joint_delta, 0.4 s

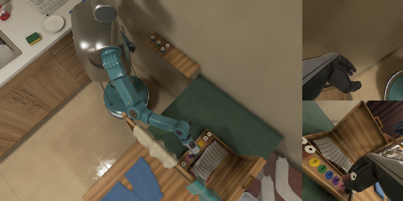R joints 16 47 31 69 8 -69 22, 363 -767 917, -11 -15 -98, 48 -88 8, 19, tips 16 28 125, 22 63 125, 4 62 125. L joints 2 34 -66 65 -11 -39 118, 163 293 513, -26 -21 -94, -72 -60 34, 30, tips 15 -24 124, 21 -69 125, 4 -69 125. Torso joints 345. Base. Camera 161 -876 2226, 4 35 -94, 97 -25 -6

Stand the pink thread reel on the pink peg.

R498520521417505559487485t499510498i499497500m500494498 L500500500500500500500501t500500500 B500500500
